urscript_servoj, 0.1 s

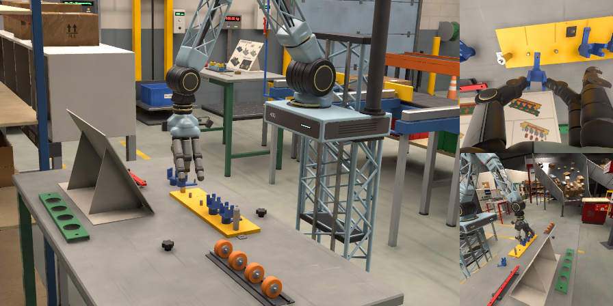R joints -7 30 1 123 -1 26 -74, 593 73 126, 1 0 -100, 13 99 0, 31, tips 0 -28 176, 30 102 174, 0 26 178, -30 104 172. Torso joints 607. Base. Camera 1298 1668 645, -47 -85 -26, -88 47 3
servoj([-0.1181, 0.5320, 0.0212, 2.1445, -0.0235, 0.4569, -1.2862])
rq_move(204)
set_thumb([0.000, -0.028, 0.176])
set_index([0.030, 0.102, 0.174])
set_middle([0.000, 0.026, 0.178])
set_ring([-0.030, 0.104, 0.172])
set_torso([0.607])
set_base([0.000, 0.000, 0.0000])

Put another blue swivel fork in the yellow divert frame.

servoj([-0.0692, 0.5135, 0.0507, 2.2324, -0.0682, 0.3924, -1.3875])
rq_move(229)
set_thumb([0.000, -0.015, 0.172])
set_index([0.030, 0.108, 0.170])
set_middle([0.000, 0.004, 0.170])
set_ring([-0.030, 0.101, 0.174])
set_base([0.000, 0.000, -0.0001])
